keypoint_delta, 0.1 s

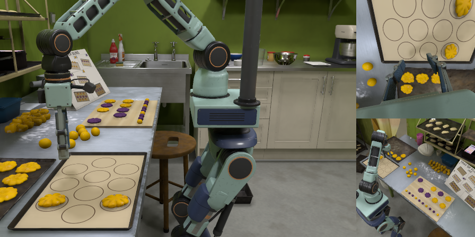R -313 330 802, -1 100 -2, 29 -1 -96, 72. Base. Camera 419, 0 29 96, 100 -1 0

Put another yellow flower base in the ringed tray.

R496500555501499502501501502 B500500500
